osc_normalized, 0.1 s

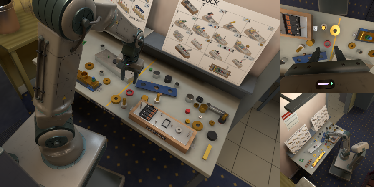R 427 -116 127, 0 0 -100, 0 100 0, 49. Base. Camera -171 -319 745, 65 15 -75, 34 -93 11

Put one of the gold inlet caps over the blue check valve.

[0.007, -0.139, -0.056, 0.001, 0.001, 0.043, 0.06, 0.000, 0.000, 0.000]
